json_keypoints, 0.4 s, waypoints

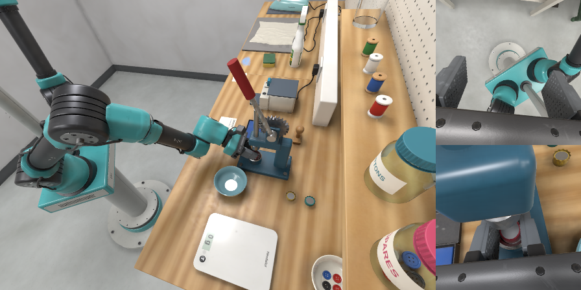R 766 -380 947, 73 -52 -45, -58 -81 1, 26. L 333 36 1442, 26 -33 -91, -67 -74 7, 94. Camera 586 -786 1572, 8 61 -79, 95 -28 -12
{"right": {"points": [679.0, -317.8, 1000.7, 779.5, -361.5, 946.7, 752.6, -399.2, 946.9]}, "left": {"points": [301.4, 74.7, 1551.4, 295.0, -6.7, 1446.6, 370.9, 78.0, 1438.3]}}

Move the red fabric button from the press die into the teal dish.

{"right": {"points": [674.2, -314.1, 1008.5, 767.1, -368.6, 954.6, 755.5, -384.8, 954.7]}}
